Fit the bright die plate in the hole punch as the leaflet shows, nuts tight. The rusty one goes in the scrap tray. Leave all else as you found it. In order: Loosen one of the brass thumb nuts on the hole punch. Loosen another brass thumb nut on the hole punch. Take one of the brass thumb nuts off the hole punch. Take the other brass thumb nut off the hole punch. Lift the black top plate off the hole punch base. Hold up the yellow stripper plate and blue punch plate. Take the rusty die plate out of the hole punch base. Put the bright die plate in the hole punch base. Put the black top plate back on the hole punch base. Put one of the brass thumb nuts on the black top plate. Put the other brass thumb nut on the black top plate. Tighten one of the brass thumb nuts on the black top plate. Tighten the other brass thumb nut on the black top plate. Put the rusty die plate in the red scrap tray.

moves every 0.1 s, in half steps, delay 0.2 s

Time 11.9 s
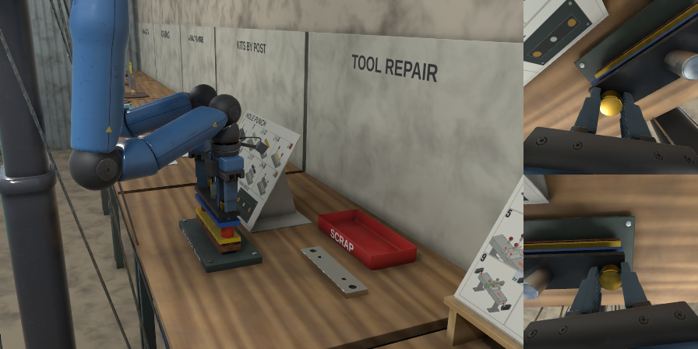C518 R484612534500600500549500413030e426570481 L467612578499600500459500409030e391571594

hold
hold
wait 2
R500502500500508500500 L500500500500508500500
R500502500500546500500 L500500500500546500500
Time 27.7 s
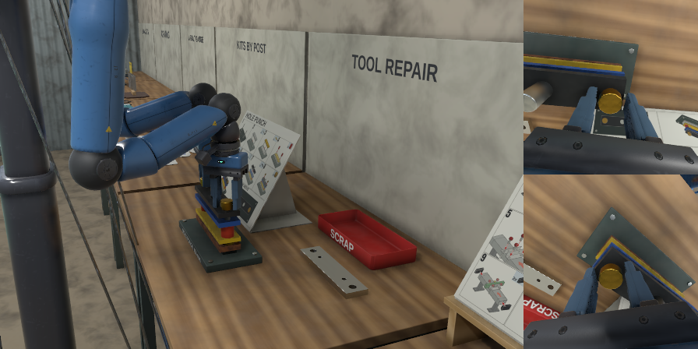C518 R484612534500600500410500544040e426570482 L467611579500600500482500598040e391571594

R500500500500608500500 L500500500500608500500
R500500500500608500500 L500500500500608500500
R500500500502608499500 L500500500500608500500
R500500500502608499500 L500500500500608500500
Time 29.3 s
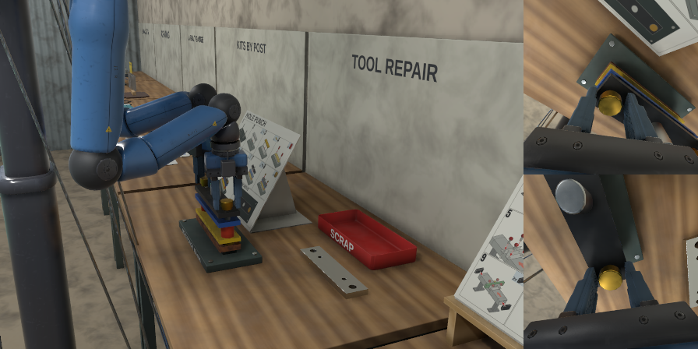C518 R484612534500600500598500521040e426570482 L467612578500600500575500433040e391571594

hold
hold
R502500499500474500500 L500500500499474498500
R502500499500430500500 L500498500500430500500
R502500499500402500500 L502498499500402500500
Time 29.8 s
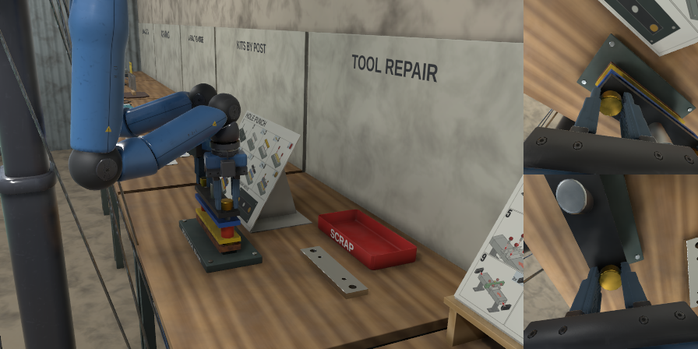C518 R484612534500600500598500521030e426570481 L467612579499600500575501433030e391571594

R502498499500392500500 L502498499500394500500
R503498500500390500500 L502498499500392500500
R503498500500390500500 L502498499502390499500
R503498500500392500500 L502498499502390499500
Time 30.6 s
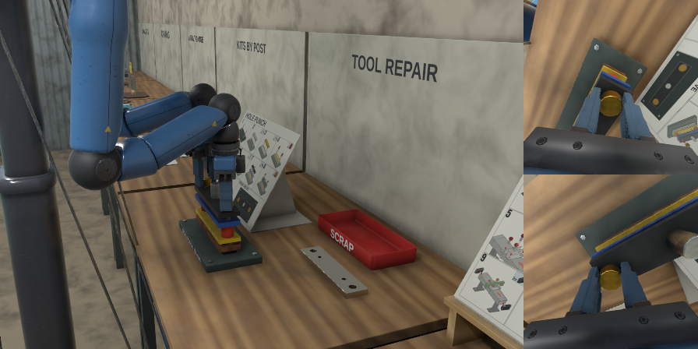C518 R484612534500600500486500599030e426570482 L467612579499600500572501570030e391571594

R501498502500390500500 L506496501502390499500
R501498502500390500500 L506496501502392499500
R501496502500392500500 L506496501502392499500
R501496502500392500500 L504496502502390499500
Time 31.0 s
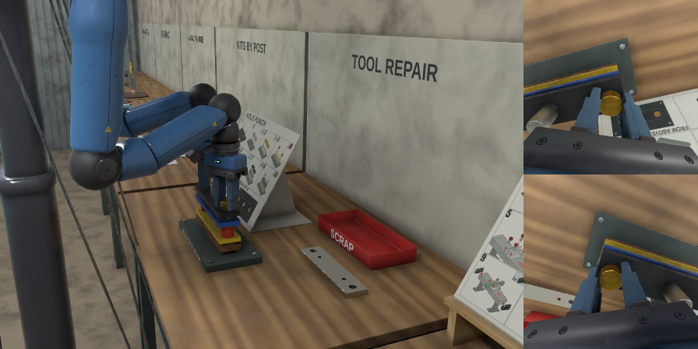C518 R484612534500600500417500556030e426570482 L467611578499600500497500600030e391571594

R501496502500392500500 L504496502502390499500
R500496503500390500500 L504496502502392499500
R500496503500390500500 L505496503503392500500
R500496503500392500500 L504496505503390500500
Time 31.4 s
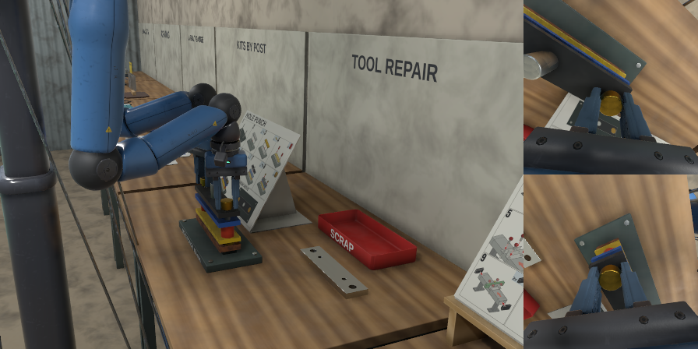C518 R484612534500600500403500477030e426570482 L467611578499600499424500565030e391571594

R500496503500392500500 L503496503503390500500
R500496503500390500500 L503496503503392500500
R500496503500390500500 L503494503500392500500
R498496501500392500500 L503494503500392500500
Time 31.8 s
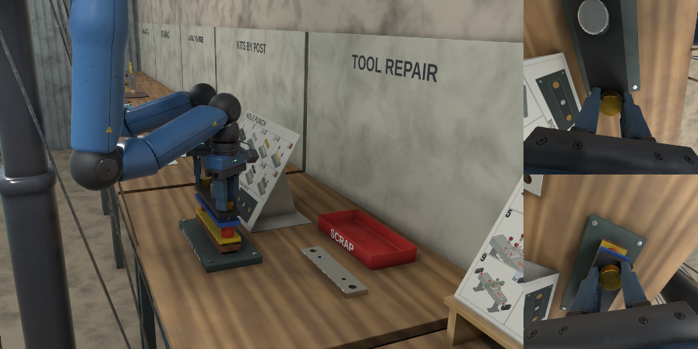C518 R484612534500600500452500412030e426570482 L467611578500600500401500487030e391571594

R498496501500392500500 L503494503500390500500
R498494501500416500500 L500494503500416500500
R500496500500460500500 L500494503500460500500
hold
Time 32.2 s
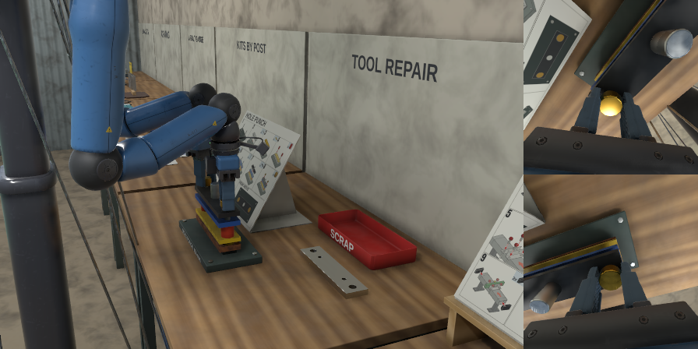C518 R484611534500600500533500405030e426570481 L467611578500600500443500418030e391571594

hold
R500496500500500500510 L500494503500502500510
hold
hold
hold
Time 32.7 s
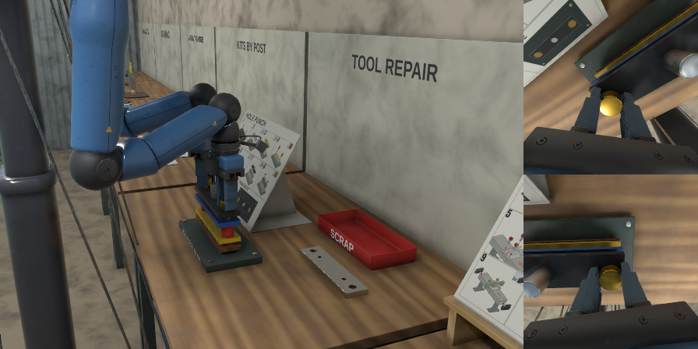C518 R484611534500600500549500413030e426570481 L467611578500600500458500409030e391571595

hold
hold
R497500500498508501500 L500500500501508502500
R500500500500548500500 L502500499501546502500
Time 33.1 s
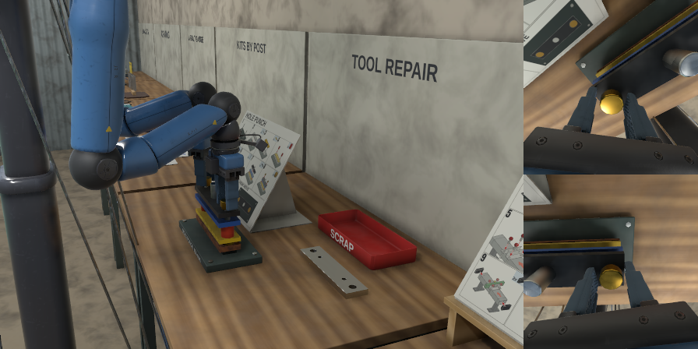C518 R484611534500600500549500413040e426569482 L467611579500600500458500409040e391571594

R500500500500588500500 L502500499500588500500
R500500500500604500500 L500500500500604500500
R500500500500608500500 L498500501500608500500
R500500500500610500500 L498500501500610500500
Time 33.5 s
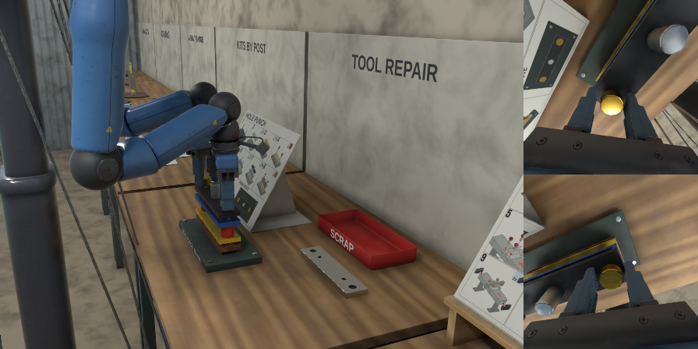C518 R484611534500600500506500400040e426570482 L468611578500600500423500437040e392571594

R500500500500608500500 L500500500500608500500
R500500500500608500500 L500500500500608500500
R500500500500608500500 L500500500500608500500
R500500500500608500500 L500500500500608500500
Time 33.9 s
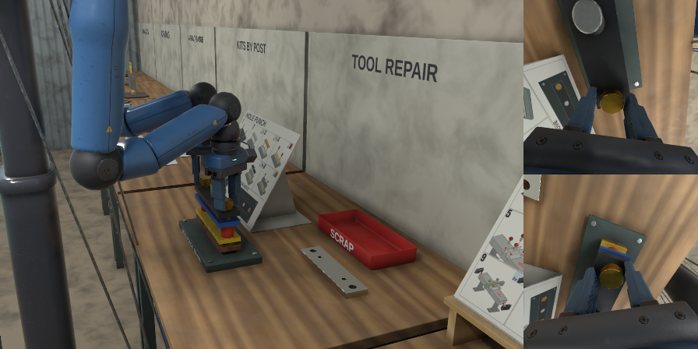C518 R484611534500600500430500429040e426570482 L467611579500600500401500515040e391571594

R500500500500608500500 L500500500500608500500
R500500500500608500500 L500500500498608501500
R500500500500608500500 L500500500500608500500
R500500500500610500500 L500500500500610500500
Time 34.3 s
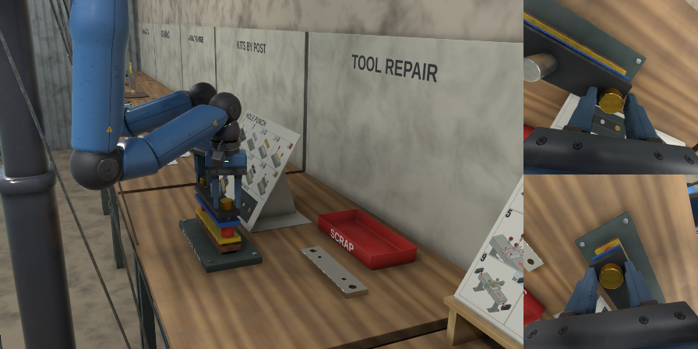C518 R484611534500600500400500504040e426570482 L467611579500600500444500583040e391571594

R500500500500610500500 L499500498500610500500
R500500500500608500500 L500500500500608500500
R500500500500608500500 L500500500500608500500
R500500500500608500500 L500500500500608500500
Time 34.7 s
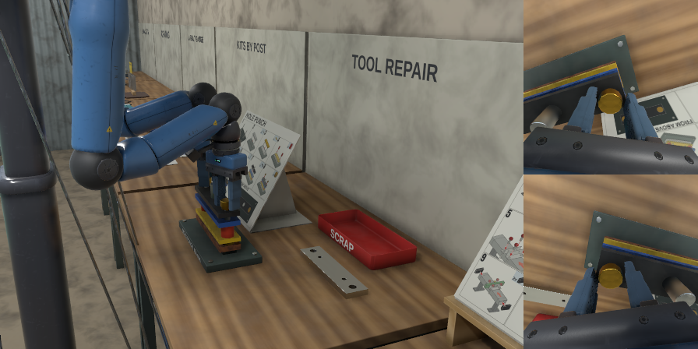C518 R484611534500600500436500577040e426570482 L467611578500600500524500597040e391571594

R500500500500608500500 L500500500500608500500
R500500500500608500500 L500500500500608500500
R500500500500608500500 L500500500500608500500
R500500500500610500500 L500500500500608500500
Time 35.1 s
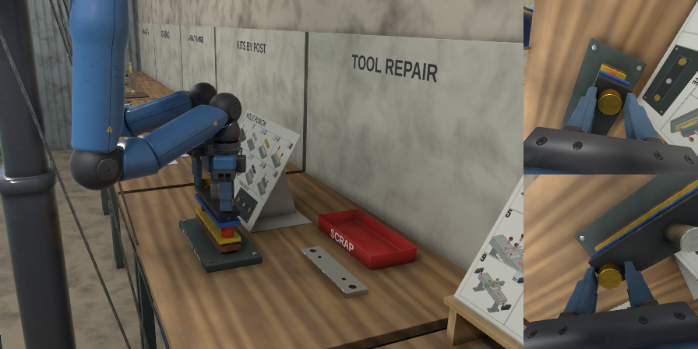C518 R484611534500600500514500599040e426570482 L467611578500600500588500547040e391571594

R500500500500608500500 L500500500500608500500
R500500500500608500500 L500502500500610500500
R500500500500602500500 L500502500500602500500
R499500498499562498500 L500500500500562500500
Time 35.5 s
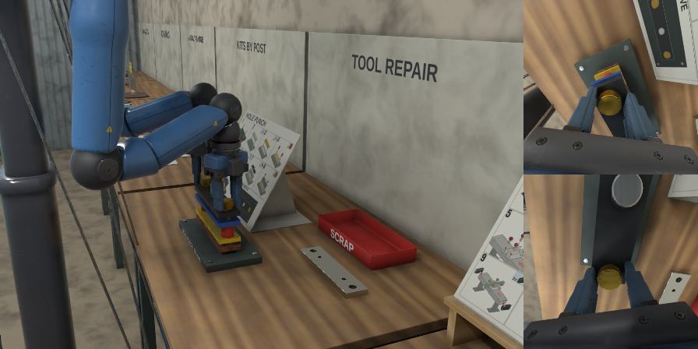C518 R484611534500600500583500556040e426570482 L467611578499600500594500467040e392571594

R497500500499520498500
hold
R500500500500500500460 L500500500500500500460
hold
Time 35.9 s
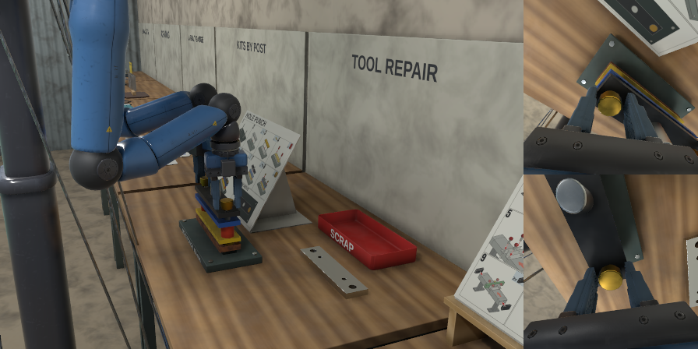C518 R484612534500600499598500521040e426570482 L467611578499600500575501434040e392571594

hold
hold
hold
hold
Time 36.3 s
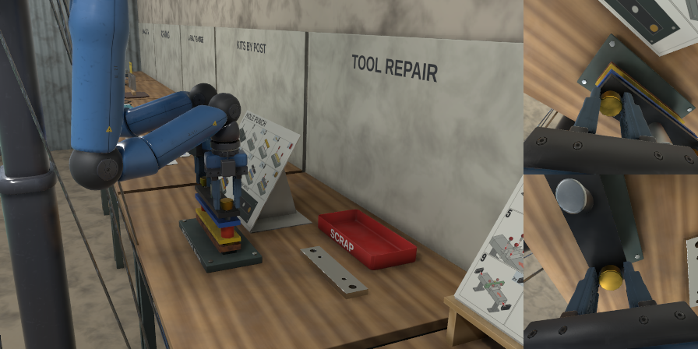C518 R484612534500600499598500521032e426570482 L467611579499600500575501434030e392571594

R500498500500492500500 L500498500499492498500
R500498500500454500500 L500498500499454498500
R500498500500412500500 L500498500499412498500
R500498500500394500500 L502498499502394499500
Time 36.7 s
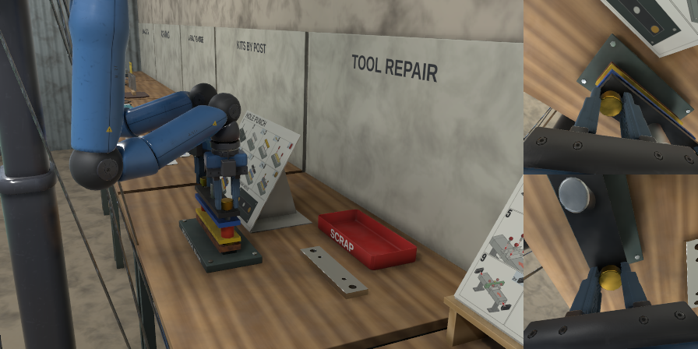C518 R484612534500600499596500528030e426570482 L467611579499600500580501439030e392571594

R501498502501392502500 L502498499502392499500
R501498502501392502500 L502498499499392498500
R501498502500392500500 L503498497499392498500
R501498502500392500500 L503498497500392500500
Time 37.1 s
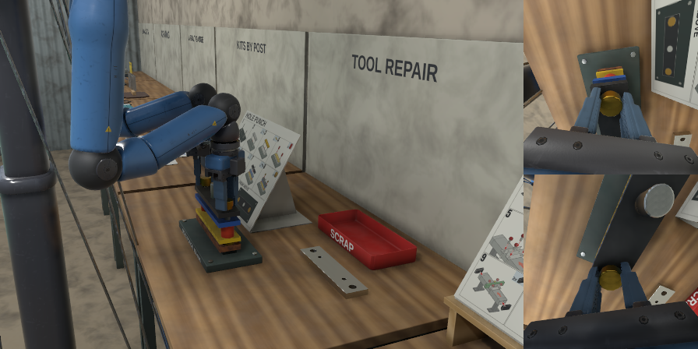C518 R484612534500600500547500588030e426570482 L467611579499600500599501514030e391571594

R501498502500390500500 L504498499502392499500
R501498502500390500500 L504498499500392497500
R501496502500392500500 L504496499500390497500
R501496502500392500500 L506496501500390497500
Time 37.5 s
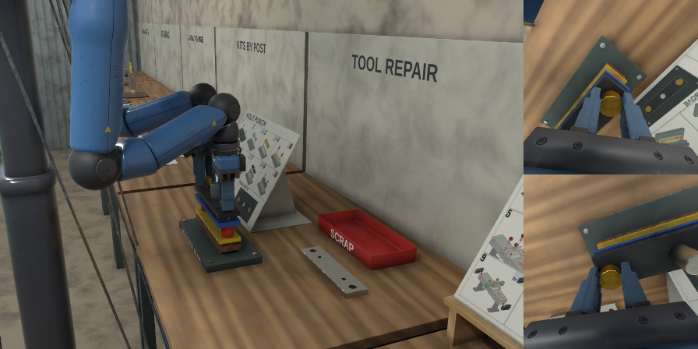C518 R484611534500600500466500594030e426570481 L467611579499600500556501583030e391571594

R501496502500392500500 L506496501502392499500
R501496502500390500500 L506496501502392499500
R501496502500390500500 L506496501502392499500
R501496502500392500500 L505496503502390499500
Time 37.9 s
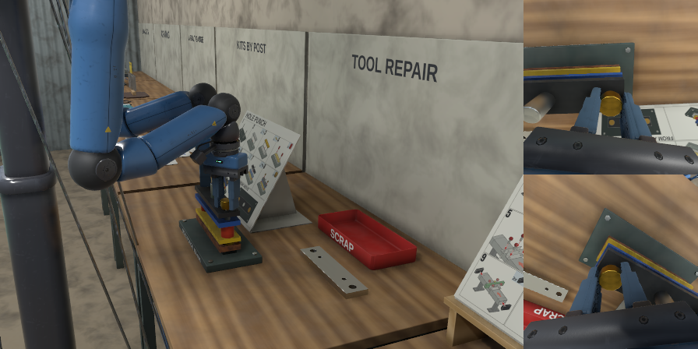C518 R484611534500600500408500538030e426570481 L467611578499600499476500597030e391571594

R501496502500392500500 L505496503503390497500
R501496502500392500500 L505496503504392499500
R500496503500392500500 L504496505503392500500
R500496503500392500500 L504496505501390502500
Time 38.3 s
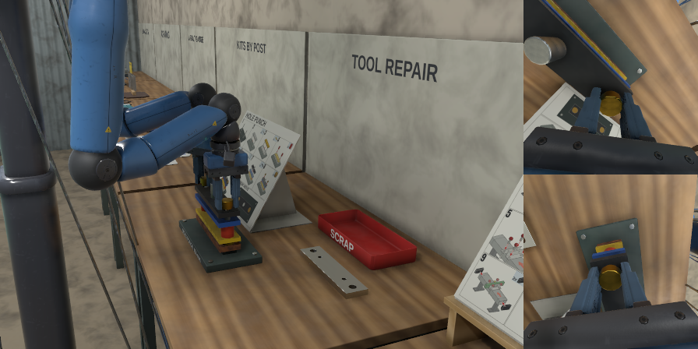C518 R484611534500600500410500457030e426570482 L467611578500600499412500548030e391571594

R500494503500392500500 L504494505501390502500
R500494503500390500500 L503494503503392500500
R500494500500390500500 L501494504503392500500
R500494500500392500500 L501494504500392500500
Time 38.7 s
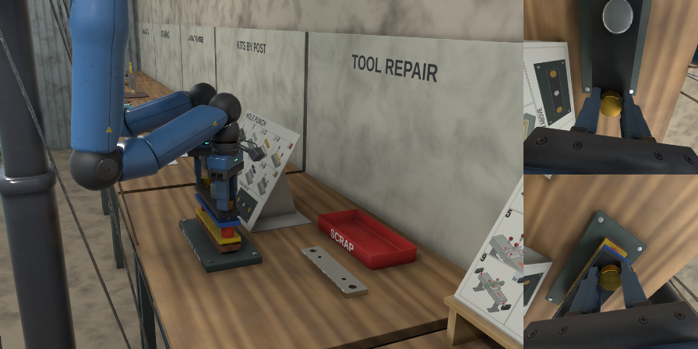C518 R484611534500600500471500404030e426570482 L467611578500600499406500467030e391571594

R498498501500400500500 L500498503500398500500
R498500501500438500500 L500500500500438500500
L500500500500480500500
R500500497500496500500
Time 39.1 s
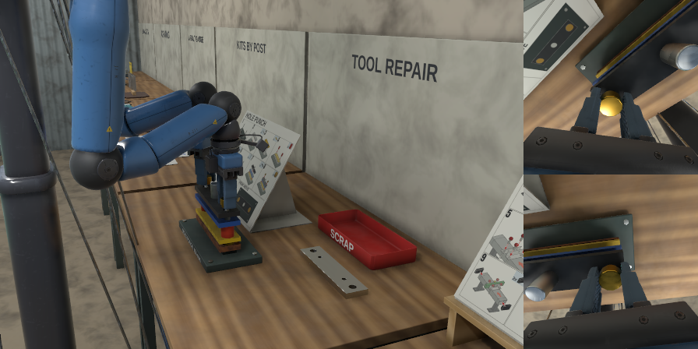C518 R484611534500600500545500411030e426570482 L467611579500600500455500411030e392571594

L499498498
hold
hold
hold
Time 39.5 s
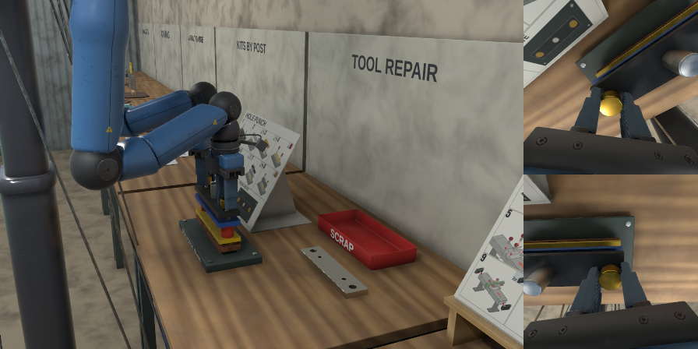C518 R484611534500600500549500413030e426570482 L467611578500600500458500409030e391571594

hold
R498498501
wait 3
R500486497500502500500 L498484501500498500500
R502472493500504500500 L497472505
R508474475500514500500 L489476524500494500500
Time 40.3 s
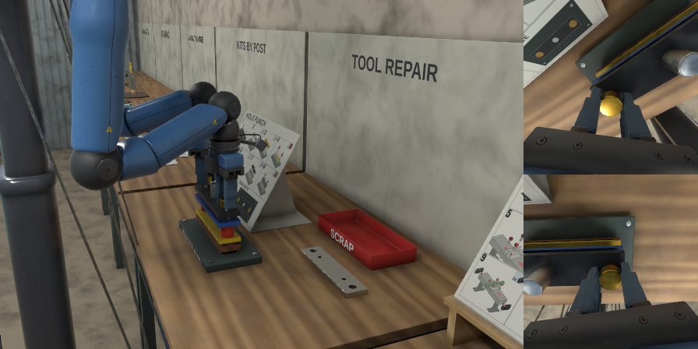C518 R484610534500600500549500413030e426570482 L467610579500600500458500409030e391571594

R516484450500528500500 L480486548500490500500
R523494424500542500500 L467494571502486499500
R528504410499550498500 L461502586503482500500
R529526412497550500500 L461526586501480502500
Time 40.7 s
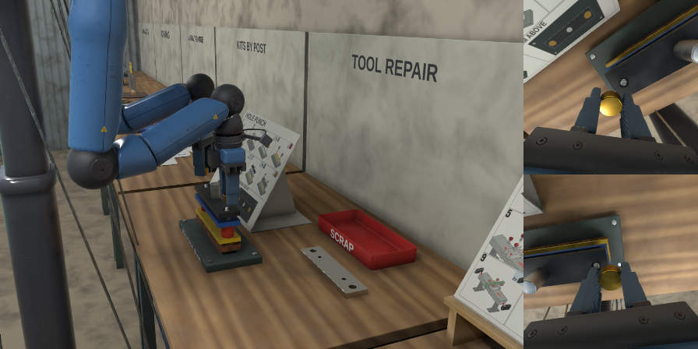C518 R487606526500600501535501406030e424569482 L464606586500600499464499407030e389570594

R525552423497542500500 L467550573502478499500
R516576450499528498500 L480576548502480499500
R508594475499514498500 L492596522501482502500
R502604490 L498604507501482502500
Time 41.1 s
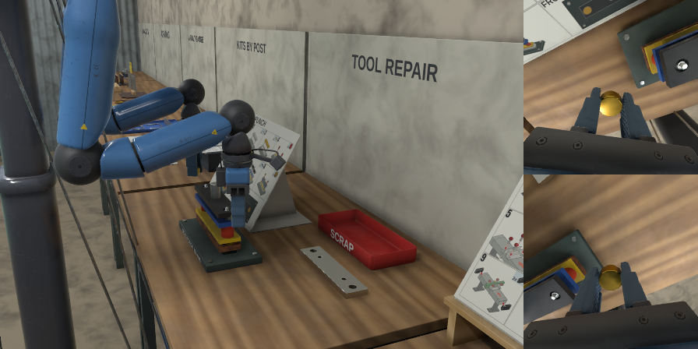C518 R492614508500600501501501400030e418568486 L456614603500600499479499402030e380569590

R502602499 L498600501502482499500
R500584503 L500584500502488499500
R498564501 L500564500
R499544498 L500542500
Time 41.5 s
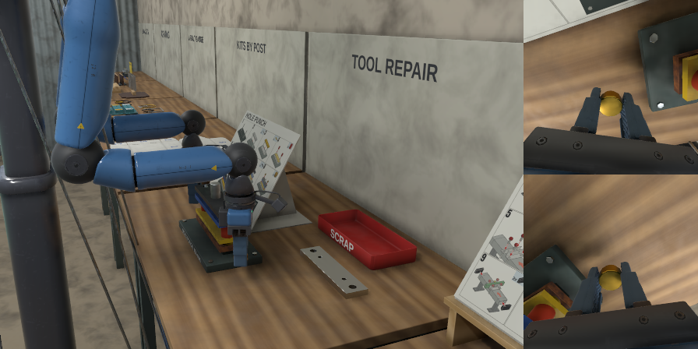C518 R493636507500600500497500400030e416568487 L456636605499600500492500400030e378568588

R500528500 L500526500
R498514501 L500514500
hold
hold
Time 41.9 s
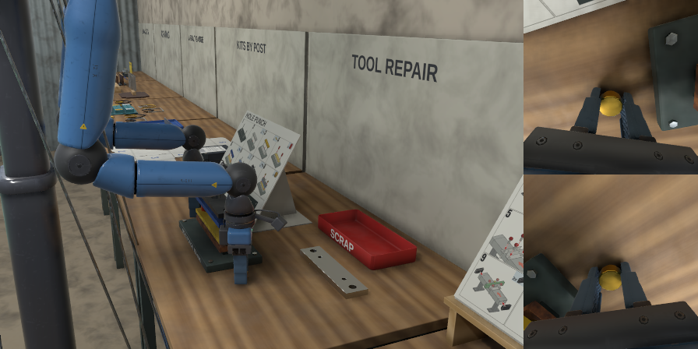C518 R493645507500600500497500400030e417568487 L456645605500600500493500400030e379569589

hold
R500500500500500500518 L500500500500500500518
hold
hold
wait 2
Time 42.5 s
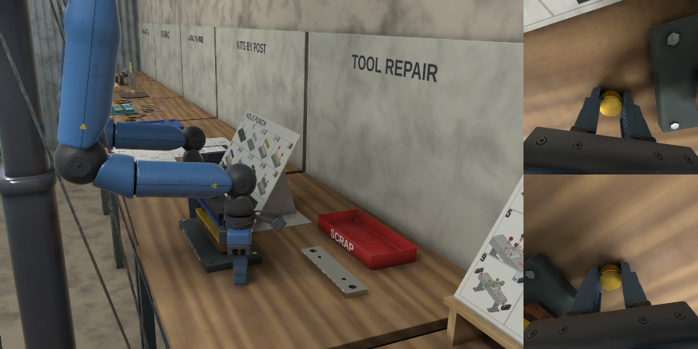C518 R493645507500600500497500400030e417568487 L456645605500600500493500400033e379569589

hold
hold
hold
R500492500 L499490498
R500476500 L500474500
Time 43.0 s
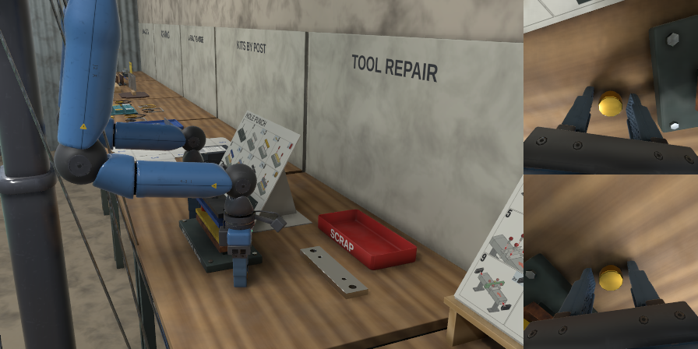C518 R493645507500600500497500400048e417568487 L456645605500600500493500400048e379569589

R500452500500508500526 L500454500500518500526
R500426500500520500500 L500434500500550500500
R498408501500530500500 L500422500500574500500
R498398504500538500500 L499420498500586500500
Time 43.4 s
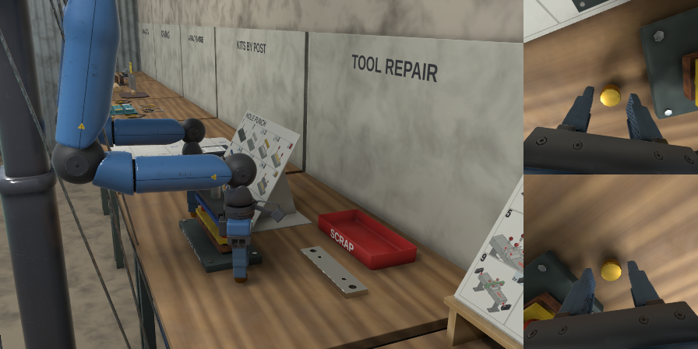C518 R493637507500600500493500400048e416568487 L456637605500600500482500402049e378569589

R494400515500544500500 L499422498498592501500
R488408536500550503500 L500422500500590503500
R481426559500552503500 L501434502501576502500
R475450580500550500500 L500456500500554500500
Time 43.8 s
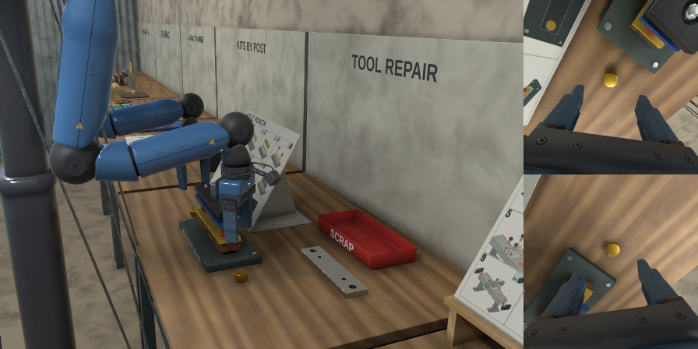C518 R492615509501600500463500407074e415568486 L456619605500600500425500434074e377568588

R468474593500546500500 L500476500500530500500
R464490599501544502500 L500490500
R464498599501542502500 L500498500498502501500
R466500600501540502500
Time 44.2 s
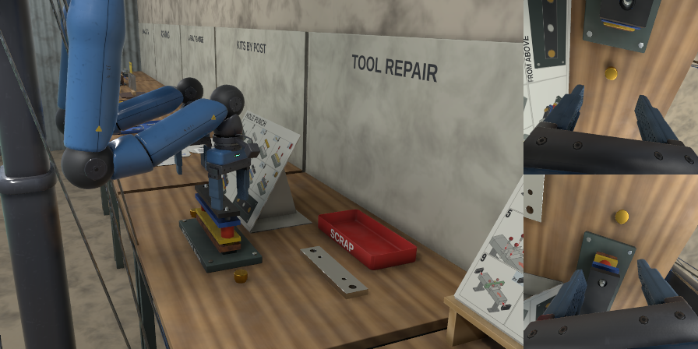C518 R486606527501600499432500427074e422569482 L456610605500600501407501464074e379569589

R466502597501538502500
R468504591501536502500
R476518571503532500500
R486538543503524500500
